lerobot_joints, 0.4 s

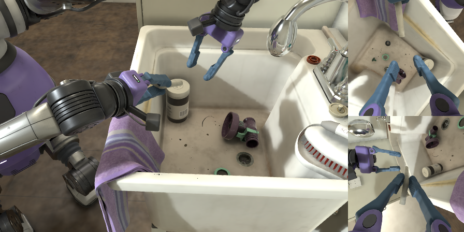R joints 76 -12 -68 63 -76 46 -107, 462 304 407, -13 92 -37, -36 -39 -85, 9. L joints 117 -13 109 81 57 101 37, 465 429 395, -22 -24 -95, -96 -12 25, 36. Torso joints 64. Camera 816 14 780, -51 48 -71, 68 74 1
{"right_j1.pos": 75.7, "right_j2.pos": -12.3, "right_j3.pos": -67.8, "right_j4.pos": 62.6, "right_j5.pos": -75.8, "right_j6.pos": 46.5, "right_j7.pos": -106.7, "right_grip.pos": 9, "left_j1.pos": 116.8, "left_j2.pos": -12.6, "left_j3.pos": 109.0, "left_j4.pos": 80.5, "left_j5.pos": 57.2, "left_j6.pos": 101.3, "left_j7.pos": 36.9, "left_grip.pos": 36, "t1.pos": 63.7}

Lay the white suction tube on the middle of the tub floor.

{"right_j1.pos": 72.9, "right_j2.pos": -16.3, "right_j3.pos": -64.4, "right_j4.pos": 57.7, "right_j5.pos": -70.7, "right_j6.pos": 47.0, "right_j7.pos": -105.6, "right_grip.pos": 0, "left_j1.pos": 125.6, "left_j2.pos": -14.3, "left_j3.pos": 119.4, "left_j4.pos": 75.6, "left_j5.pos": 43.9, "left_j6.pos": 104.9, "left_j7.pos": 41.9, "left_grip.pos": 36, "t1.pos": 63.9}
